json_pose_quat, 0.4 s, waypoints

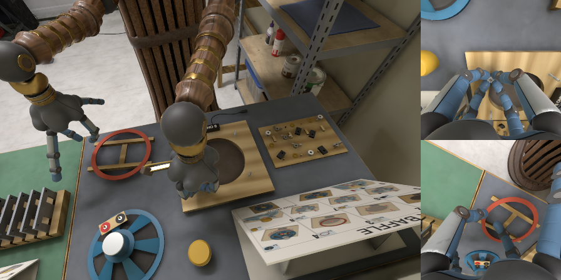R 350 -425 94, 0 0 -100, 50 86 0, 24, tips 0 -22 179, 146 0 158, 0 22 178, -146 0 158. L 628 -140 54, 0 0 -100, -82 -57 0, 12, tips 0 16 179, 17 0 178, 0 -16 179, -16 0 178. Base. Camera 860 -173 621, -53 18 -83, 39 92 -4
{"right": {"position": [0.350, -0.425, 0.094], "rotation": [0.002, -0.261, -0.965, 0.001], "gripper": 0.024, "thumb": [0.000, -0.022, 0.179], "index": [0.146, 0.000, 0.158], "middle": [0.000, 0.022, 0.178], "ring": [-0.146, 0.000, 0.158]}, "left": {"position": [0.628, -0.140, 0.054], "rotation": [0.001, 0.887, -0.462, -0.001], "gripper": 0.012, "thumb": [0.000, 0.016, 0.179], "index": [0.017, 0.000, 0.178], "middle": [0.000, -0.016, 0.179], "ring": [-0.016, 0.000, 0.178]}, "base": [0.000, 0.000, 0.000]}

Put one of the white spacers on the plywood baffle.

{"right": {"middle": [0.000, 0.022, 0.179]}, "left": {"position": [0.628, -0.140, 0.044], "rotation": [0.002, 0.887, -0.462, 0.000], "gripper": 0.000, "thumb": [0.000, 0.010, 0.176], "index": [0.011, 0.000, 0.175], "middle": [0.000, -0.009, 0.175], "ring": [-0.010, 0.000, 0.175]}}
